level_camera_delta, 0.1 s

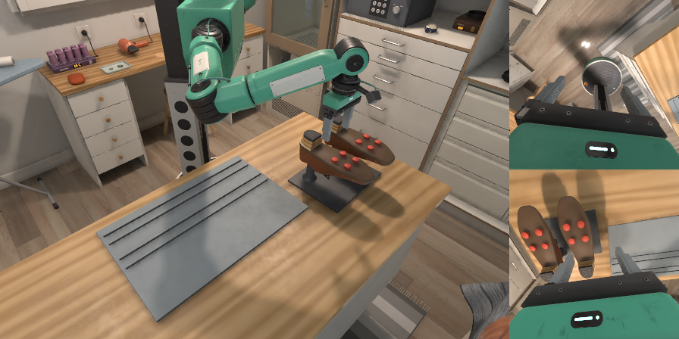R 225 518 766, -1 100 0, -72 0 -69, 80. L 232 426 1558, 0 100 0, -12 0 -99, 110. Base. Camera 797, 0 65 76, 100 0 0

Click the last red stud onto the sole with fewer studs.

R455477509500500500500 L500500500 B500500500
